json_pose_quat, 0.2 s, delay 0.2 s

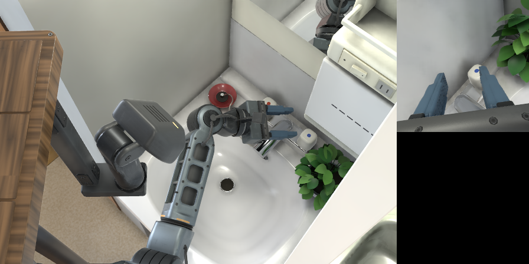R 742 488 876, 92 15 -37, 8 -98 -19, 51. Camera 551 -43 1930, -3 44 -90, 100 -1 -3
{"arm": {"position": [0.742, 0.488, 0.876], "rotation": [0.105, -0.826, 0.020, -0.553], "gripper": 0.051}}

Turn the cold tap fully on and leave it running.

{"arm": {"position": [0.767, 0.480, 0.851], "rotation": [-0.019, -0.896, 0.069, -0.439]}}
